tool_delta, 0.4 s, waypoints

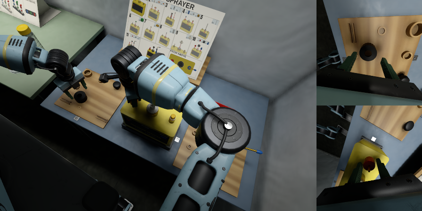R -64 565 326, 1 100 0, -25 1 97, 41. L -355 704 440, 0 100 -1, 65 0 76, 71. Base. Camera 769, 5 88 47, 100 -6 0

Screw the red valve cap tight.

R500500501500500397500 L500500501 B500500500
